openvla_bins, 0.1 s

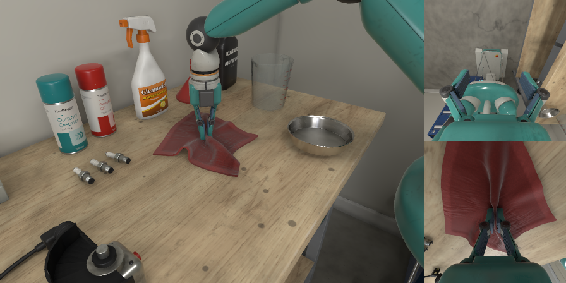R -16 -23 706, 1 85 52, 99 -7 9, 5. L 287 160 53, 1 85 53, -78 -33 54, 96. Camera 370, -1 -85 -53

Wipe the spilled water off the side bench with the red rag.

125 124 135 128 128 128 0 128 128 128 128 128 128 255
